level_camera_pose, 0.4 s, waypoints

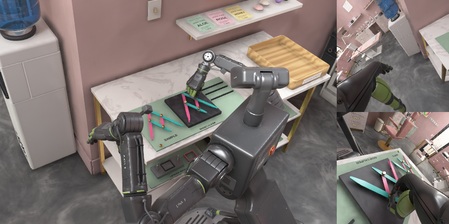R 230 1236 1418, 0 100 0, -60 1 -80, 0, tips 17 36 107, 19 54 109, 6 43 74, -10 40 66, -22 39 60. L -132 933 793, 0 100 0, 78 0 -62, 96, tips 15 12 123, 21 -106 124, 4 -106 125, -13 -107 122, -28 -104 102. Base. Camera 1289, 5 69 72, 100 -7 0
R557809604500600500440501420000t500500500i500500500m500500500r500500500l500500500 L467733448500600500578500438096t500500500i500500500m500500500r500500500l500500500 B500500500

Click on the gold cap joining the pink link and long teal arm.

R557810604501600500440501420000t500505500i500498499
